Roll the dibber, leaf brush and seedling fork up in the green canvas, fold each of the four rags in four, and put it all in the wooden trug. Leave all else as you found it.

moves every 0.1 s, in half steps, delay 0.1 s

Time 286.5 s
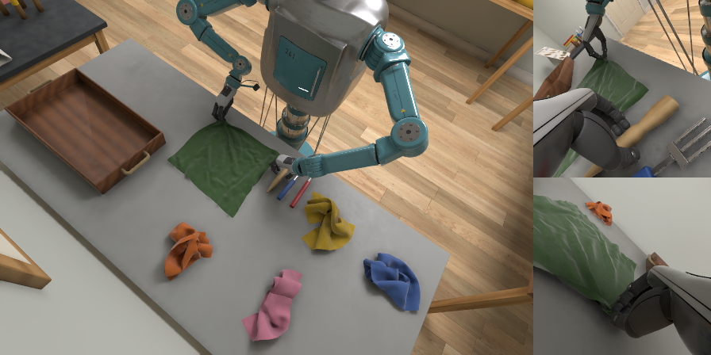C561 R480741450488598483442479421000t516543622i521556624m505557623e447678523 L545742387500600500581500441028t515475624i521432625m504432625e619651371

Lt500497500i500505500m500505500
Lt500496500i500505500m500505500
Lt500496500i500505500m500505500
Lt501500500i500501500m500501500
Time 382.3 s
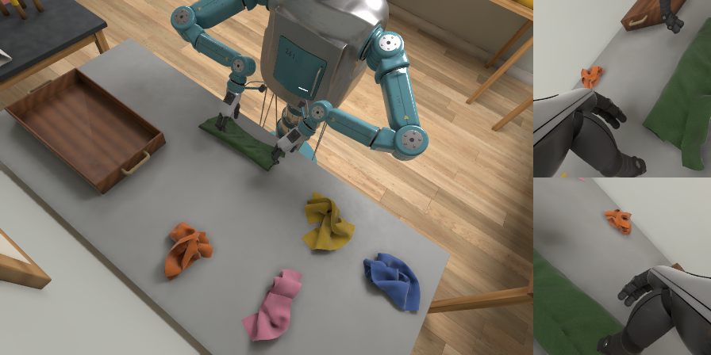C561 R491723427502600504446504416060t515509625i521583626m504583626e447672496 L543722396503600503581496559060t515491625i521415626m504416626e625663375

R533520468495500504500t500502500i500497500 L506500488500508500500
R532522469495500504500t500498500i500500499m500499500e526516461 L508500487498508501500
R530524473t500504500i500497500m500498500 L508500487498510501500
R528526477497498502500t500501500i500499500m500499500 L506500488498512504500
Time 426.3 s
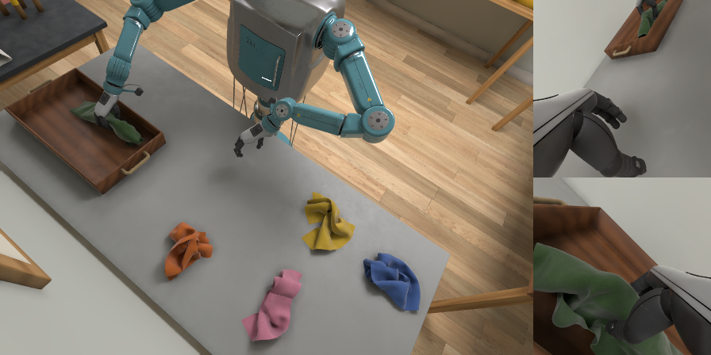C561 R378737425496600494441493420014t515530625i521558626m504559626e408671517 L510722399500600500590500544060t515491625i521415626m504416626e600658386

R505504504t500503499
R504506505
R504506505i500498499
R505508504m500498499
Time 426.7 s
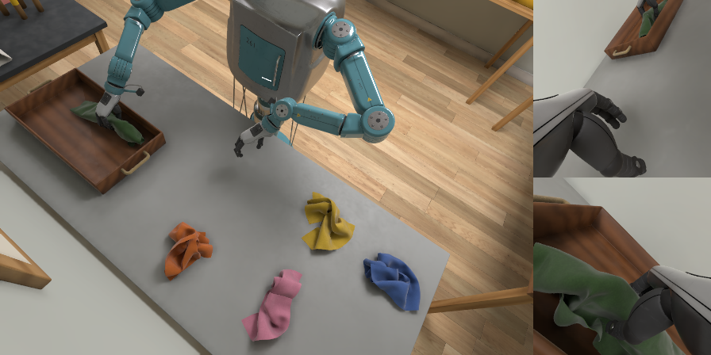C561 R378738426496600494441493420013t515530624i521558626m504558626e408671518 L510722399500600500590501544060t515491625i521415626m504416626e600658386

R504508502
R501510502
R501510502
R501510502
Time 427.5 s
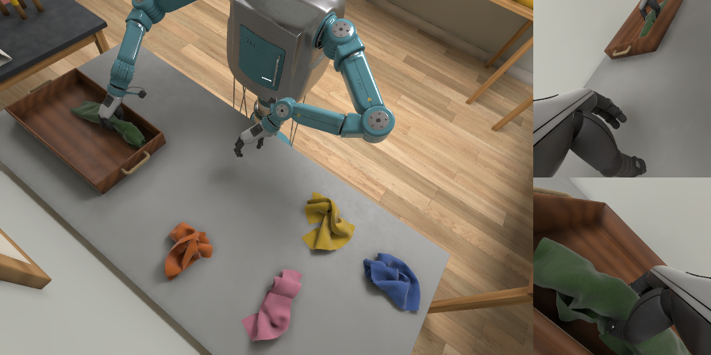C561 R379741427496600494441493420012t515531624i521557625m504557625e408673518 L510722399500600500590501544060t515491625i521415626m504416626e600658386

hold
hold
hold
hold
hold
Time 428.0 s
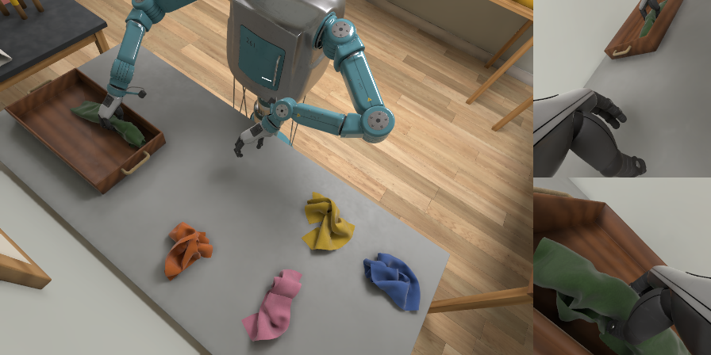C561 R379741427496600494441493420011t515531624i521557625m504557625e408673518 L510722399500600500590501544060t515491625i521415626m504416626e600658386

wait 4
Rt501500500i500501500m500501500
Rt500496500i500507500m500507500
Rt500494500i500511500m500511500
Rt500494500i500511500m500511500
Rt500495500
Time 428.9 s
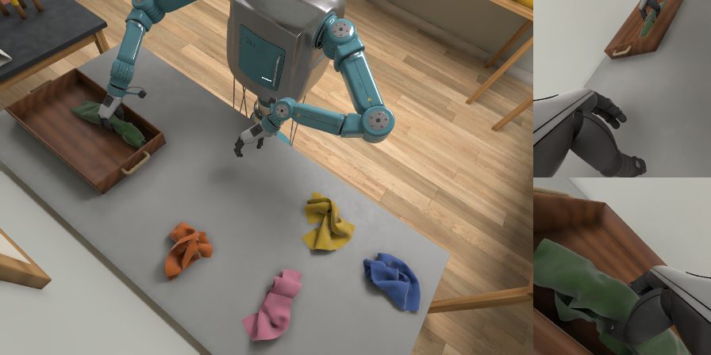C561 R379741427496600494441493420020t515528624i521563625m504563626e408673518 L510722399500600500590501544060t515491625i521415626m504416626e600658386

Rt500496500i500503500
R500500500
Rt500497501
hold
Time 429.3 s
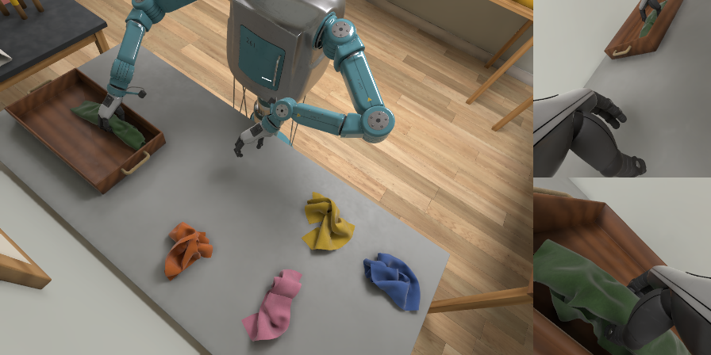C561 R379741427496600494441493420031t515524624i521570625m504570626e408673518 L510722399500600500590501544060t515491625i521415626m504416626e600658386

R500498500
Rt501499500
R499498498t501497500i500502500m500502500
Rt501492500i500508500m500508500
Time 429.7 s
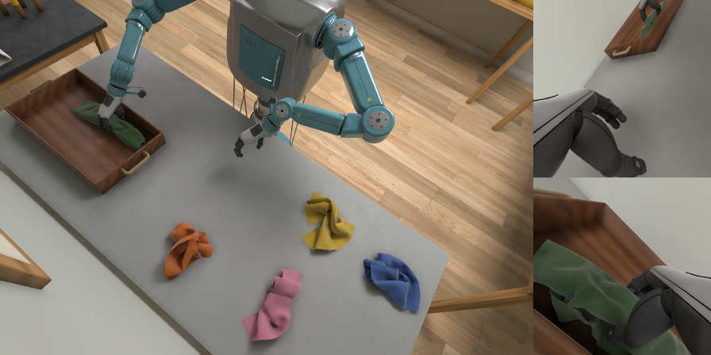C561 R379740427496600494441493420033t515522625i521570625m504570626e408673518 L510722399500600500590501544060t515491625i521415626m504416626e600658386

R499498498t500491500i500511500m500511500
R499498498
R499496498
hold
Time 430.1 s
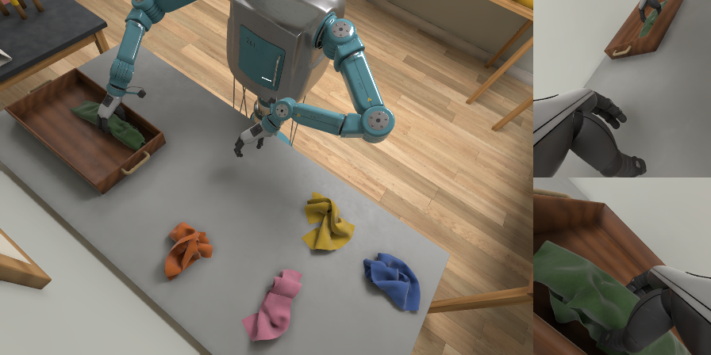C561 R379740427496600494441493420051t515514625i521579625m504580626e408673518 L510722399500600500590501544060t515491625i521415626m504416626e600658386

hold
R498498501
hold
R500498500
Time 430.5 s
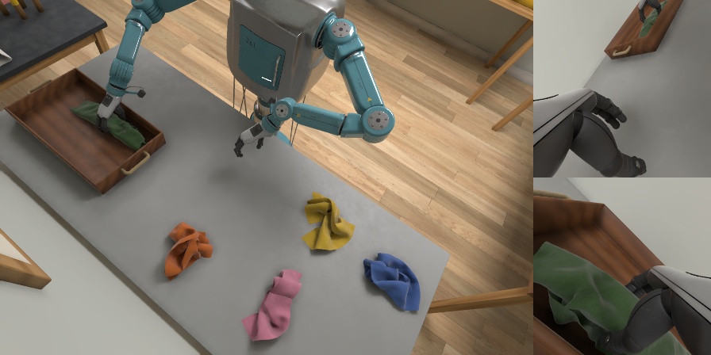C561 R379740427496600494441493420053t515513625i521581625m504581626e408673518 L510722399500600500590501544060t515491625i521415626m504416626e600658386

hold
hold
hold
hold
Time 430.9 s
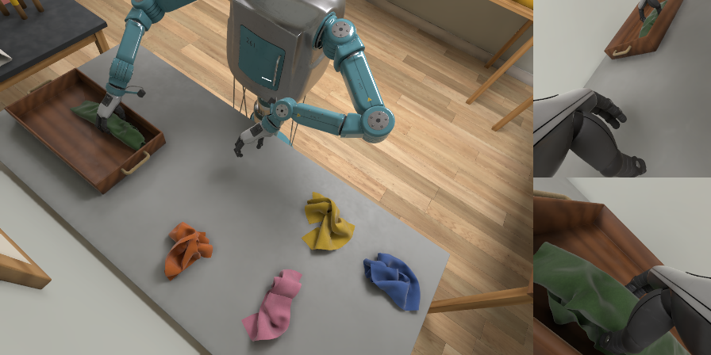C561 R379739427496600494441493420053t515513625i521581625m504581626e408672518 L510722399500600500590501544060t515491625i521415626m504416626e600658386

hold
R500498500
R500494500
R499490498
R499486498
R500480500
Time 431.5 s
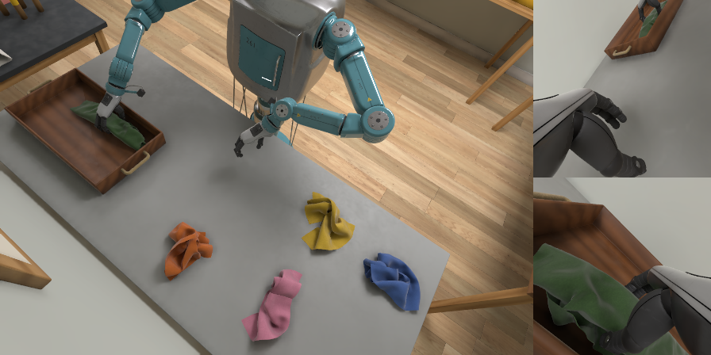C561 R379738426496600494441493420053t515513625i521581625m504581626e408672518 L510722399500600500590501544060t515491625i521415626m504416626e600658386

R500476500
R500472500
R500468500
R502462499
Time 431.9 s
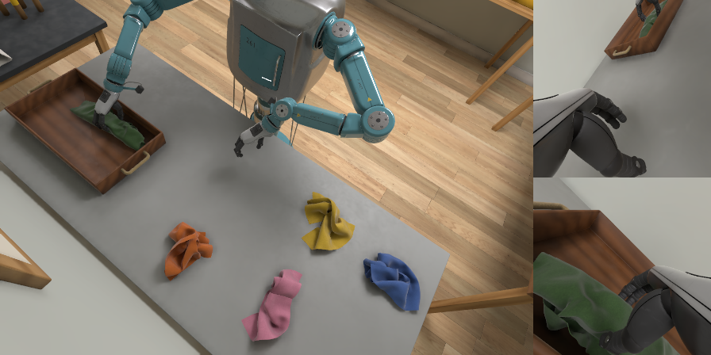C561 R379734426496600494441493420053t515513625i521581625m504581626e407670519 L510722399500600500590501544060t515491625i521415626m504416626e600658386

R502456499
R504452499
R505450496
R505454496
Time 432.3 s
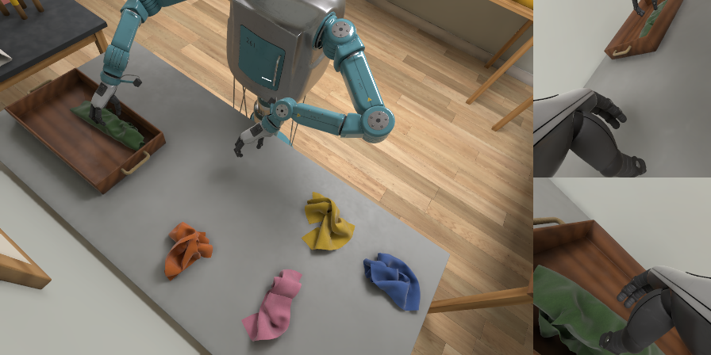C561 R379725426496600494441493420053t515513625i521581625m504581626e406667520 L510722399500600500590501544060t515491625i521415626m504416626e600658386

R503460498
R503476500
hold
R500500500
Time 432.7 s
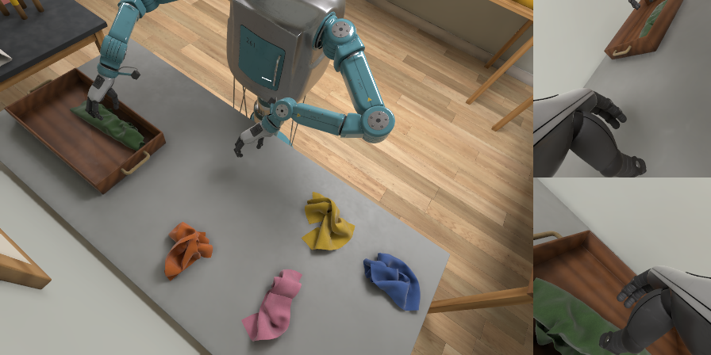C561 R380717426496600494441493420053t515513625i521581625m504581626e405664521 L510722399500600500590501544060t515491625i521415626m504416626e600658386

hold
hold
R520490490500498500500 L494500482498496501500t500496500i500504500m500504500
R543480480498496501500e497492490 L488502464498494501500t501495500i500502500m500502500
R560474473498494501500 L486502451500490503500t500498500i500501500m500502500
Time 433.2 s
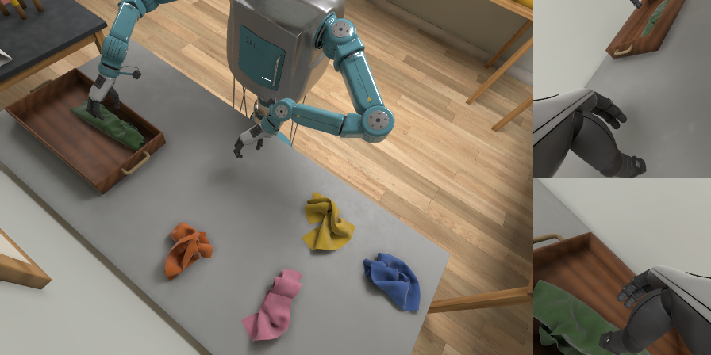C561 R383716425496600494442493419053t515513625i521581625m504581626e405664520 L509722397499600499589501545057t515489625i521417626m504417626e600658386

R567474470498492501500 L484502445498490504500t500499500i500501500m500501500
R574474465498490501500 L481502437498488504500t500493499i500505499m500503499
R580480460498490501500m500499500 L477502432497486502500t500499500i500501500m500501500
R585490457498492501500 L476502428495486504500t500493499i500504499m500503499
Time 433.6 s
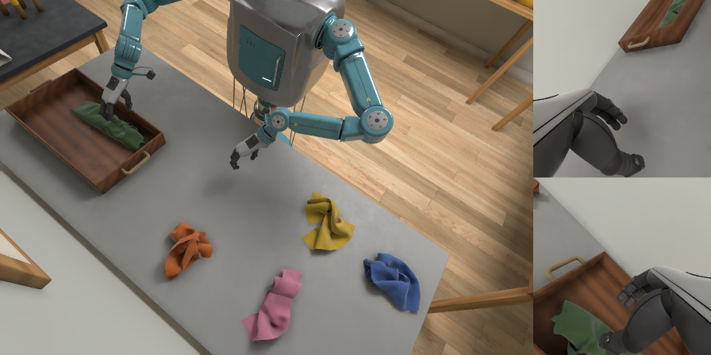C561 R397710418495600492447491416053t515513625i521581625m504581626e405663516 L506723385497600498585503552049t515485624i521420625m504420625e599658385

R591496452498490501500 L475502424496486505500t500503500i500499500m500499500e480496493
R592500449498490501500t500501500 L476502421496486505500
R592502446497490500500e523512440 L475502419496484505500
R592506446497490500500e526512438 L476504421496484505500
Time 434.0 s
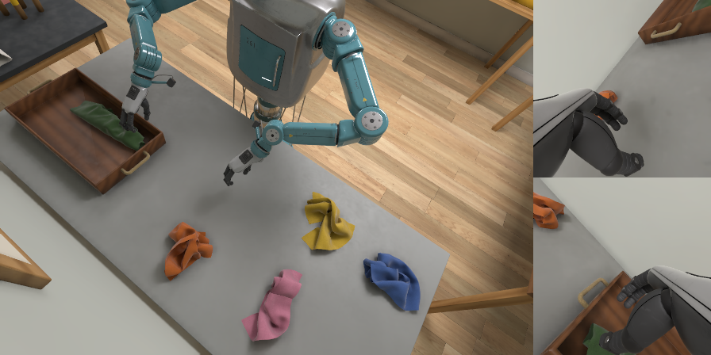C561 R416709408494599491453489413053t515513625i521581625m504580626e408666506 L501723369495600495579507560050t515486624i521420625m504420625e594658384

R591506447498490501500e531512437 L475502424496484505500
R586508448498490501500e535514436 L478502427495486504500
R582510449498492501500e537514440 L477502430495486504500
R577512453497492500500e539512446 L479504436495488504500
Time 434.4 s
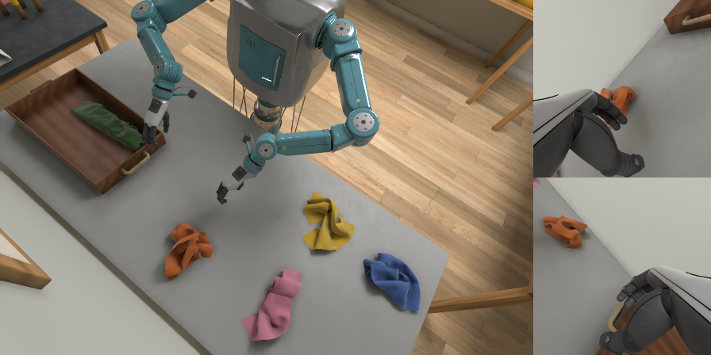C561 R434711397495599489459488410052t515513625i521581625m504580626e414669493 L496724353493599492572510568052t515487624i521420625m504419625e588659382

R569512456497492500500e538510451 L480502440498488504500
R561514462498494501500 L483502448498490504500
R550514467498494501500 L486502458497492502500
R530508480 L492500476
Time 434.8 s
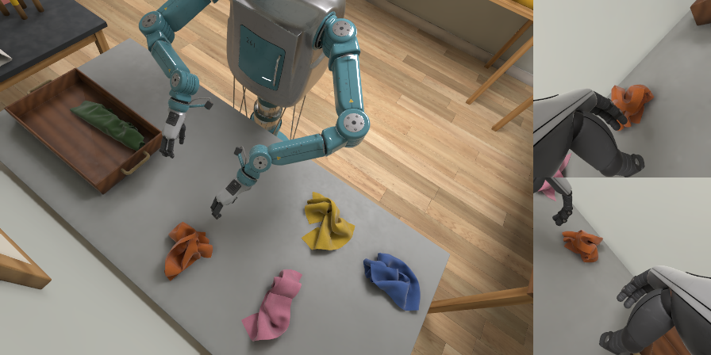C561 R448714388495599488463487408052t515513625i521581625m504580626e423671482 L492724341491599490566513574052t515487624i521420625m504419625e581660382

L497500492498498501500
hold
R500500500
L502500499
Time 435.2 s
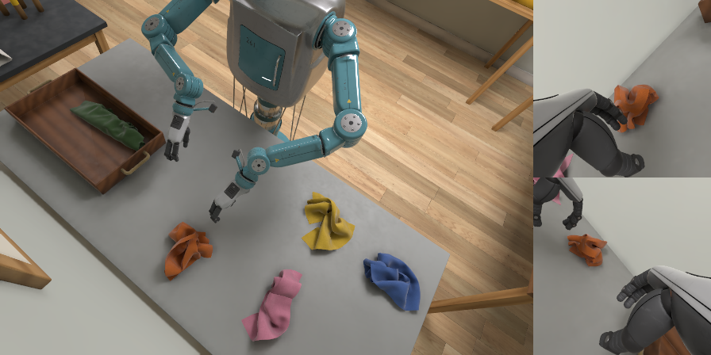C561 R451714387495599487464486408052t515513625i521581625m504580626e425672480 L491724339491599490565514575052t515487624i521420625m504419625e579660382

hold
L496500498t500497500i500503500m500502500
L478500487497500502500t500495500i500505500m500505500
L458500474492500506500
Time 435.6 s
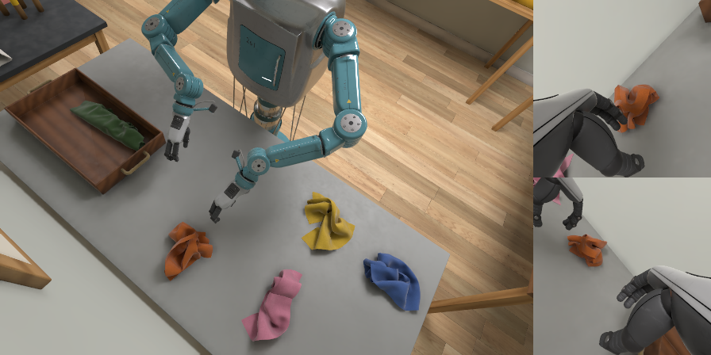C561 R451714386495599487464486408052t515513625i521581625m504580626e425672480 L491724338491599489565514575050t515486624i521421625m504420625e579660382

L443502467489500508500t500498500i500501500m500501500
L438504464487500512500t500493500i500504500m500501500
L442506466487500512500t500499500i500501500
L450512467487500512500t500494499i500505500m500503500
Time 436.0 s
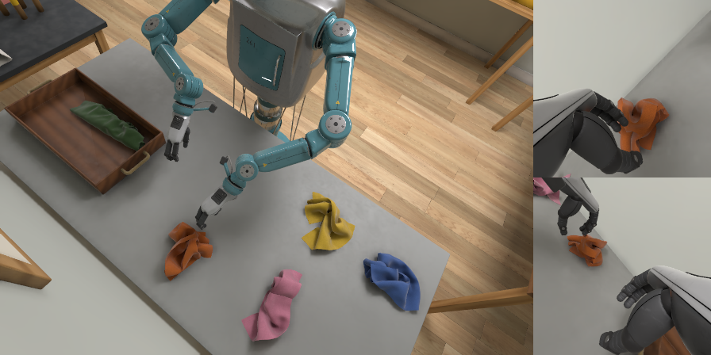C561 R451714387495599487464486408052t515513625i521581625m504580626e425672480 L479725331484597482564524573041t515480624i521425625m504423625e569664382

L458518471489500508500t500502500i500499500m500501500
L465528476494500505500
L470538480495500504500i500497500
L478546484t500502500
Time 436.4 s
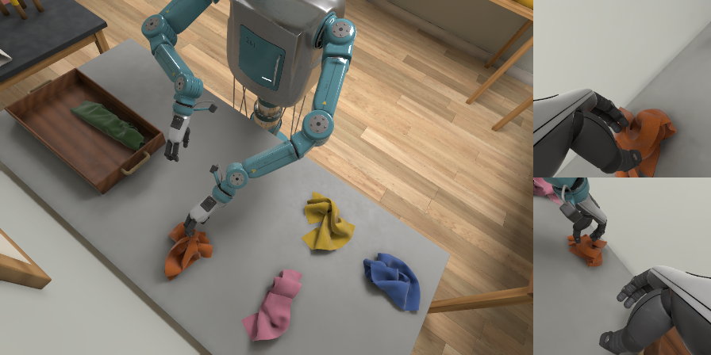C561 R451714386495599487464486408052t515513625i521581625m504580626e425672480 L470729325479595476563532571040t515480624i521426625m504425625e558668386

L487546490497500502500
L494540495
L498524497
hold
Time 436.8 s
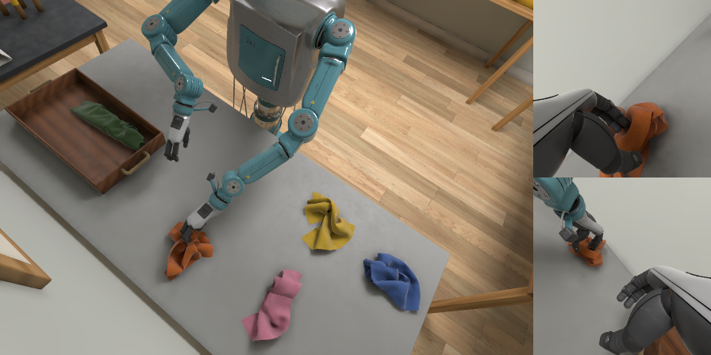C561 R451714386495599487464486408052t515513625i521581625m504580626e425672480 L468738323478594475562534571042t515481624i521425625m504425625e549673391

hold
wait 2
Lt500495500i500505500m500504500
hold
Lm500504500
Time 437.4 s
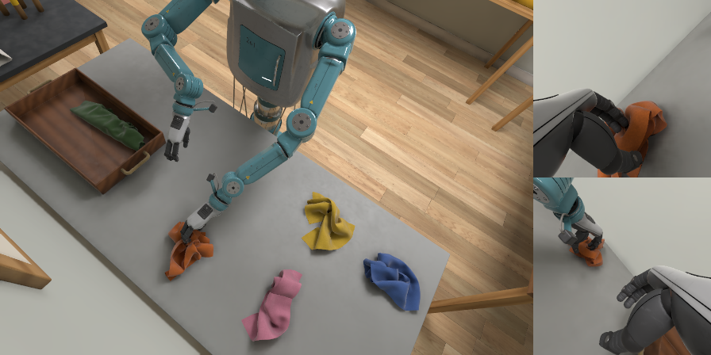C561 R451714386495599487464486408052t515513625i521581625m504580626e425672480 L468738323478594475562534571041t515481624i521425625m504425625e548674391

Lt500496500i500505500m500504500
Lt500497500m500504500
Lt500497500i500505500m500504500
Lt500496500i500505500m500504500
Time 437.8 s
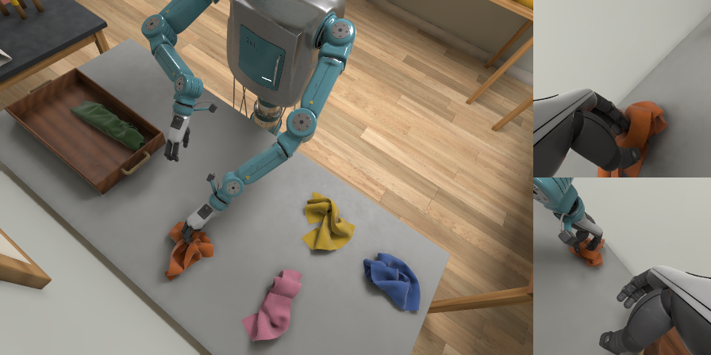C561 R451714387495599487464486408052t515513625i521581625m504580626e425672480 L468738323478594475562534571029t515475624i521432625m504431625e548674391

Li500505500m500504500
Lt500496500i500505500m500504500
Lt500496500i500505500m500505500
Lt500496500i500505500m500505500
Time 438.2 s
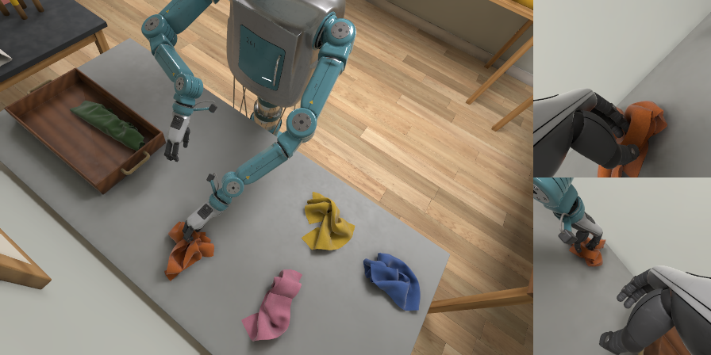C561 R451714387495599487464486408052t515513625i521581625m504580626e425672480 L468738323478594475562534571020t515472624i521438625m504435625e548673391

Lt500496500i500505500m500505500
Lt500496500i500505500m500505500
Lt500496500i500505500m500505500
Lt500496500i500505500m500505500
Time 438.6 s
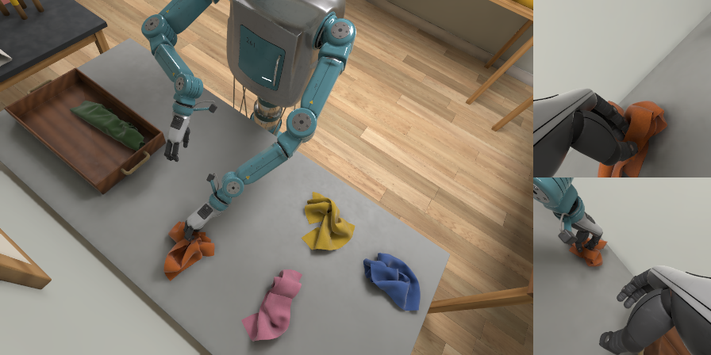C561 R451714386495599487464486408052t515513625i521581625m504580626e425672480 L468738323478594475562534571010t516467624i521443626m504441625e548673391

Lt500496500i500506500m500505500
Lt499496500i500506499m500505500
Lt500495500i500506499m500505500
Lt500494500m500505500
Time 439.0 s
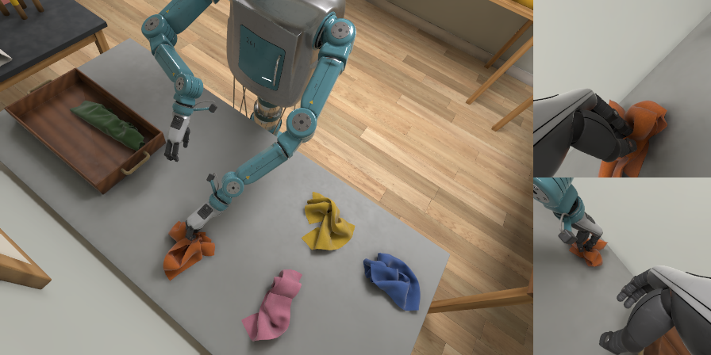C561 R451714386495599487464486408052t515513625i521581625m504580626e425672480 L468738323478594475562534571002t515464625i521448626m504446626e548673391

Lt500496499m500506499
Lt500492497i499505498m500503498
Lt501486496i499509497m500505498
Lt501481494i498511496m500505497
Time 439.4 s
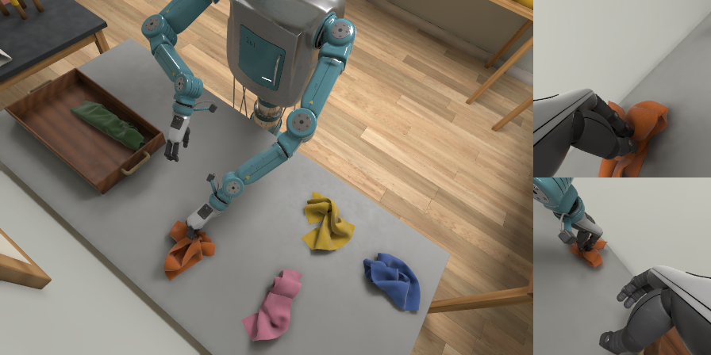C561 R451714386495599487464486408052t515513625i521581625m504580626e425672480 L468738323478594475562534571000t515465626i521450625m504450626e548673391

Lt501480494i499511495
hold
Li499512495
hold
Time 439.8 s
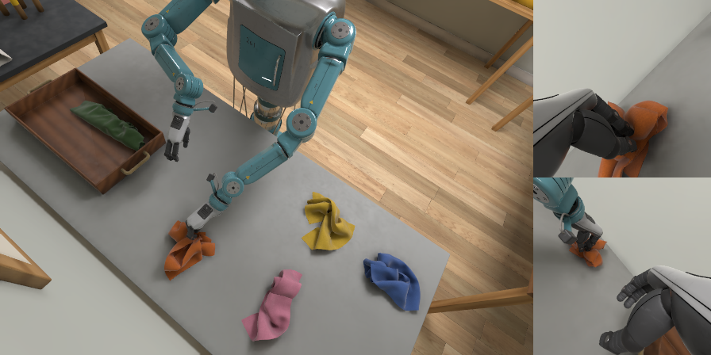C561 R451714386495599487464486408052t515513625i521581625m504580626e425672480 L468738323478594475562534571000t515464625i523449626m504450626e548673391

hold
hold
R501500504496504495500t500501500i500499500m500498500 L501480504
R502500509493506488500t500505500i500495500m500494500 L503458508e538480474
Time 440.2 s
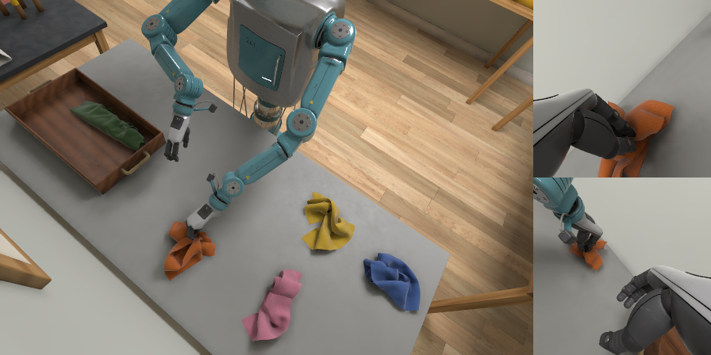C561 R451714387495599487464486408052t515513625i521581625m504580626e425672480 L468738323478594475562534571000t514463625i522450626m503450626e548673391

R502498513490508483500 L506442511498498501500e547470470
R501498514488510481500t500505500i500495500m500494500 L508438514e545470474
R502498516487512480500t500504500i500495500 L508430517
R500498517486512478500t500503499i500498500m500498499 L509424518
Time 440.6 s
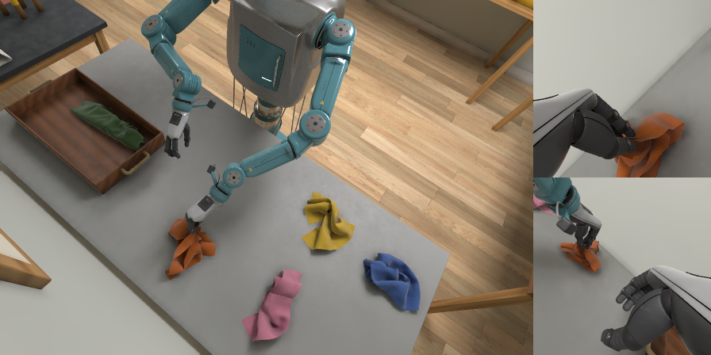C561 R451714389506598480457484411042t515518625i521576625m504574626e423675484 L469726325478594473561535571000t514463625i522450626m504450626e556669386

R503500520485512476500t500507499i500496500m500497499 L510422523
R503500520484514475500t500501500i500499500m500499500 L509418526501500502500
R503500520482514473500t500503500i500497500m500499500 L509416528500502503500e535460484
R504500519482514473500t500498500i500501500m500501500 L510414530e535458486
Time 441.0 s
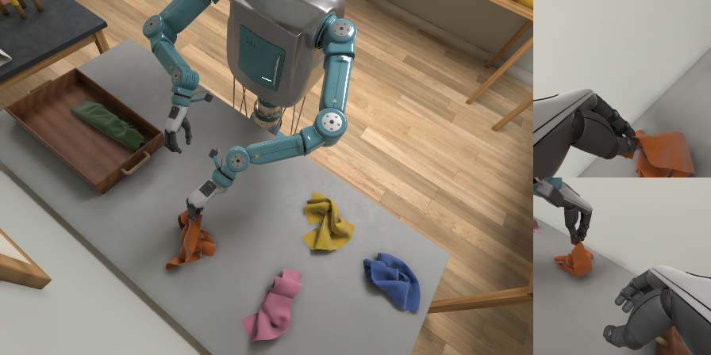C561 R453713393521592468445484418034t515523624i521572625m504571625e422681492 L471709330477594473561535571000t514463625i522450626m504450626e565662382

R504500522482516473500 L511412534497500502500e532460489
R504502522483516470500i500501500 L510412540
R504502522483514470500e504526545 L510412543497500502500
R504502522482514473500e505526544 L510414543
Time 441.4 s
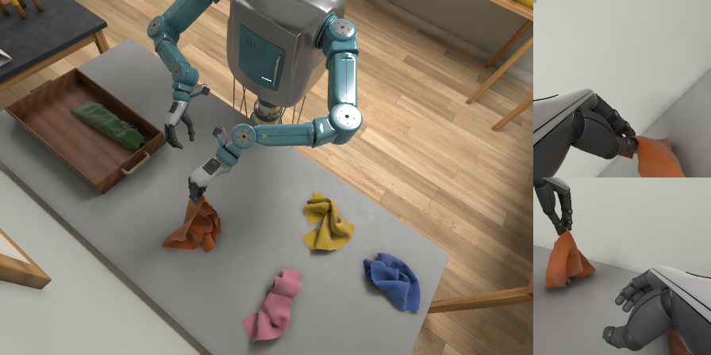C561 R454713396534582454434486426036t515521624i521573625m504572625e422687501 L473691338475593471561538570000t514463625i522450626m503450626e572654380

R506500521482514473500 L510418543498500501500
R506502521484514475500 L509424546498500501500
R503500518485514476500 L509426546497500502500
R505500516485514476500 L508432544
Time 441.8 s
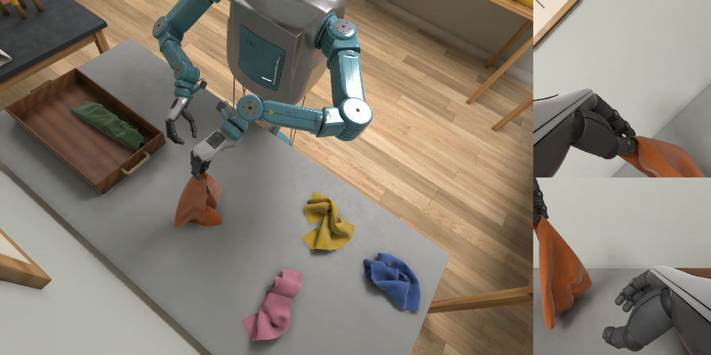C561 R455713400543568441425491435036t515521624i521572625m504572625e424693510 L475674347474592470560540569000t514463625i522450626m504450626e575647379

R505502516486512478500 L507438542498500501500e504468499
R505502516487510480500 L506444541e504468499
R502502513488510484500 L506450538498500501500
R503502510490508487500 L506458531
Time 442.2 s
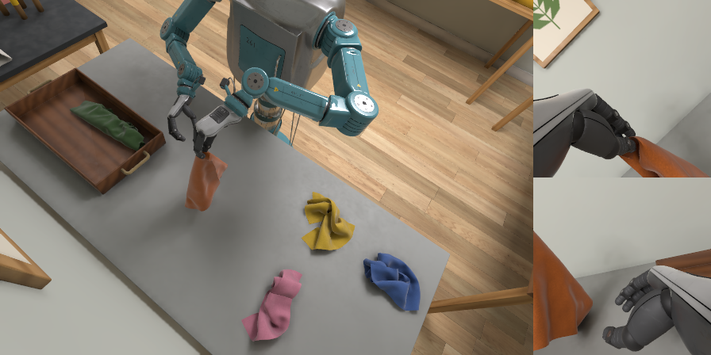C561 R456712403548555431419498442036t515521624i521572625m504572625e428699518 L476661356473591468559542569000t514463625i522450626m504450626e576641379

R502502506494504492500 L503476518
R501500502 L500490507
hold
hold
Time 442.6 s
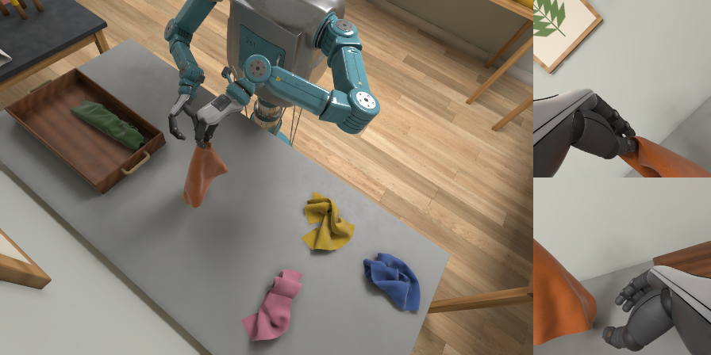C561 R456712404548550428417500444036t515521624i521572625m504572625e431701521 L477657359472591468559542568000t514463625i522450626m504450626e576639379

hold
hold
hold
hold
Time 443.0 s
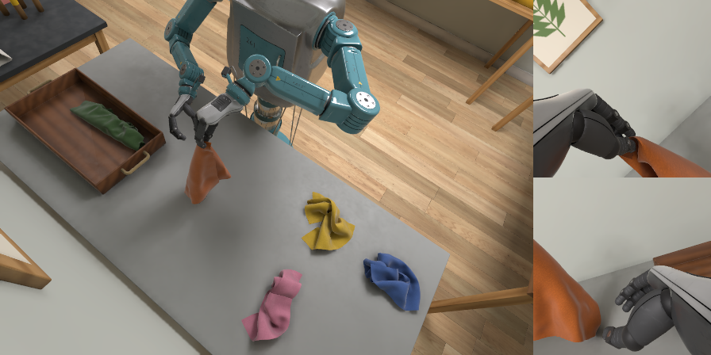C561 R456712404548550428417500444036t515521624i521572625m504572625e431701521 L477657359472591468559542568000t514463625i522450626m504450626e576639379

hold
hold
hold
hold
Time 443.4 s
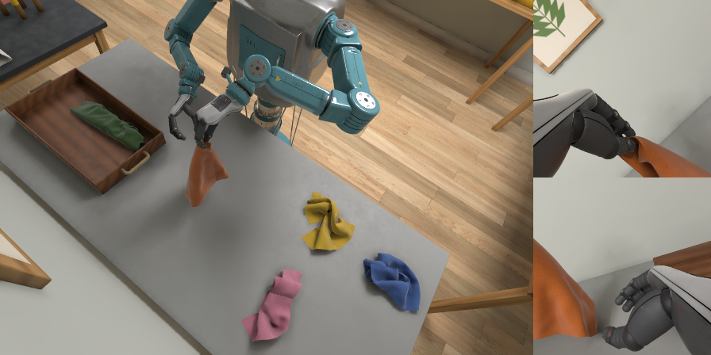C561 R456712404548550428417500444036t515521624i521572625m504572625e431701521 L477657359472591468559542568000t514463625i522450626m504450626e576639379

hold
hold
hold
hold
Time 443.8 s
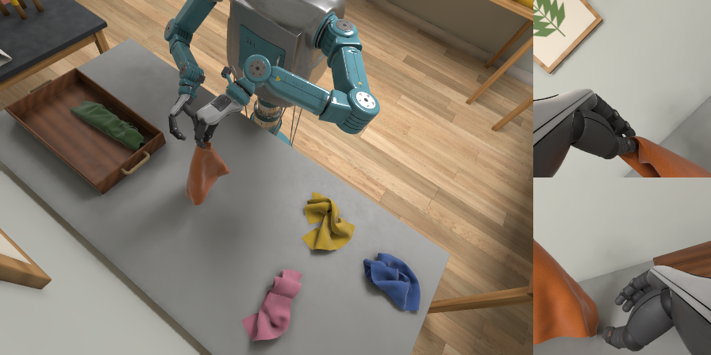C561 R456712404548550428417500444036t515521624i521572625m504572625e431701521 L477657359472591468559542568000t514463625i522450626m504450626e576639379

hold
hold
hold
hold
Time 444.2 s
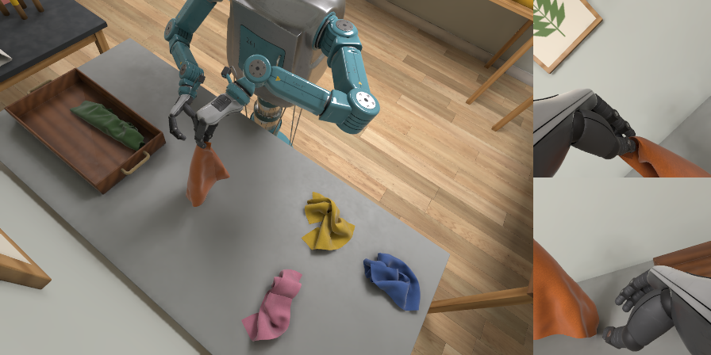C561 R456712404548550428417500444036t515521624i521572625m504572625e431701521 L477657359472591468559542568000t514463625i522450626m504450626e576639379

hold
hold
hold
hold
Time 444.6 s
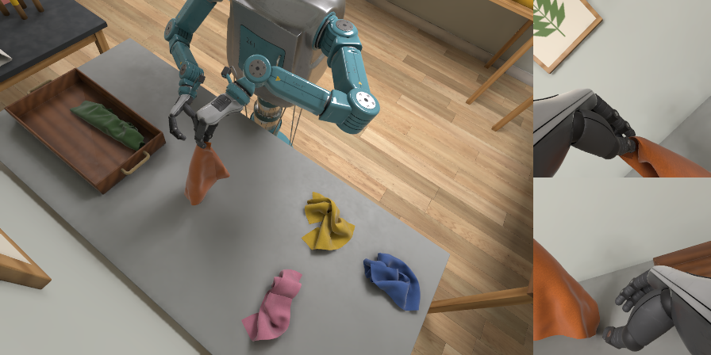C561 R456712404548550428417500444036t515521624i521572625m504572625e431701521 L477657359472591468559542568000t514463625i522450626m504450626e576639379

hold
hold
hold
hold
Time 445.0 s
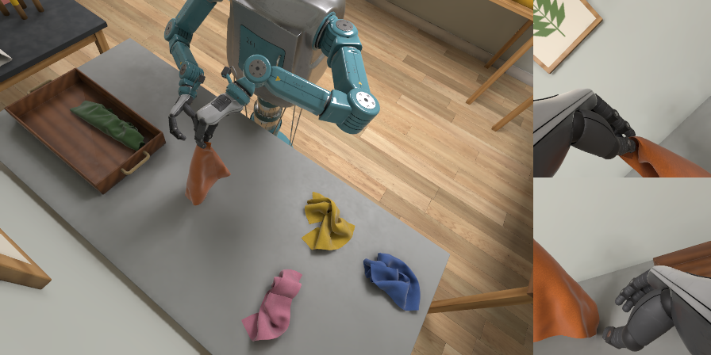C561 R456712404548550428417500444036t515521624i521572625m504572625e431701521 L477657359472591468559542568000t514463625i522450626m504450626e576639379

hold
hold
hold
hold
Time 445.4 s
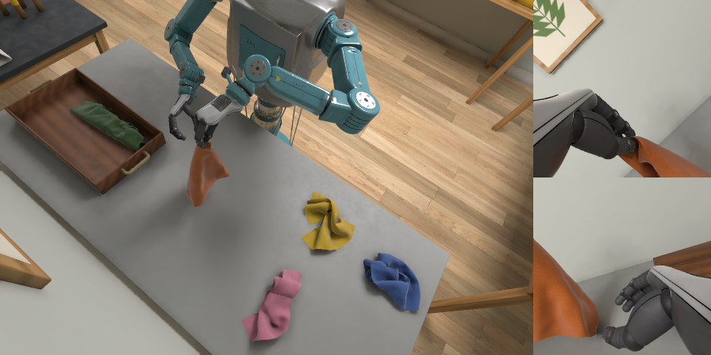C561 R456712404548550428417500444036t515521624i521572625m504572625e431701521 L477657359472591468559542568000t514463625i522450626m504450626e576639379

hold
hold
hold
hold
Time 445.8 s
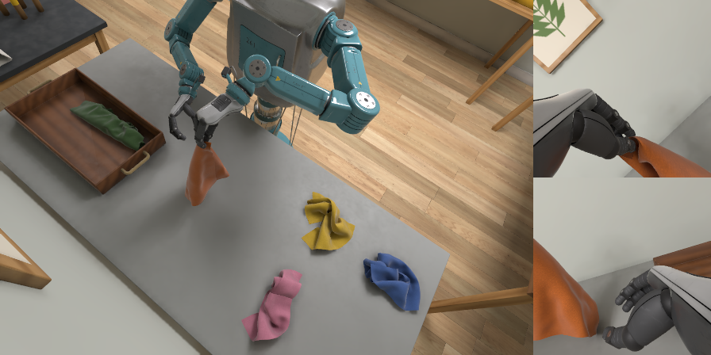C561 R456712404548550428417500444036t515521624i521572625m504572625e431701521 L477657359472591468559542568000t514463625i522450626m504450626e576639379

hold
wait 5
L502486506498492501500
L504470512498482501500
L505456516498474501500
